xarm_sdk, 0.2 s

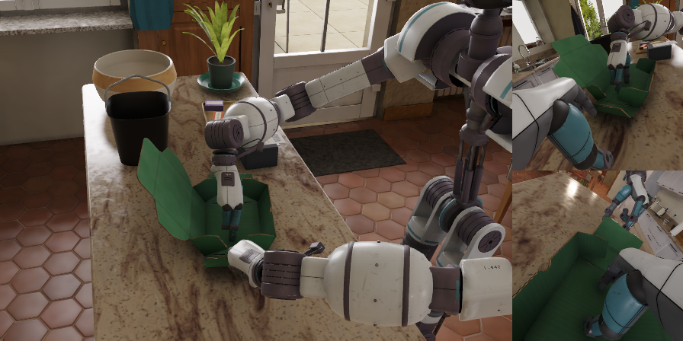R 647 -41 23, 0 1 -100, 25 97 1, 39, tips 23 17 153, 21 98 154, 9 55 93. L 666 214 77, -19 -32 -93, -50 84 -19, 49, tips 21 -12 153, 21 -107 154, 9 -54 93. Base. Camera 947 1042 938, -27 -79 -55, -95 30 3
right.set_servo_cartesian([646.8, -40.7, 22.7, 179.6, 0.0, 165.6])
right.set_gripper_position(276)
right.move_thumb(23.2, 17.2, 152.9)
right.move_index(21.1, 97.9, 154.4)
right.move_middle(8.7, 54.5, 92.7)
left.set_servo_cartesian([665.9, 214.3, 76.6, -168.5, -18.6, -153.0])
left.set_gripper_position(347)
left.move_thumb(21.5, -11.9, 153.3)
left.move_index(21.3, -107.2, 154.5)
left.move_middle(8.5, -54.5, 92.6)
base.move(0.0, 0.0, 0.0)

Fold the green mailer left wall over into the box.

right.set_servo_cartesian([647.2, -43.7, 1.0, 180.2, -0.2, 165.7])
right.set_gripper_position(167)
right.move_thumb(21.4, 22.7, 152.8)
right.move_index(21.4, 93.8, 154.7)
left.set_servo_cartesian([678.4, 212.6, 110.6, -164.9, -15.3, -161.6])
left.set_gripper_position(307)
left.move_thumb(21.5, -15.9, 153.3)
left.move_index(21.4, -101.2, 154.5)
left.move_middle(8.6, -54.5, 92.7)
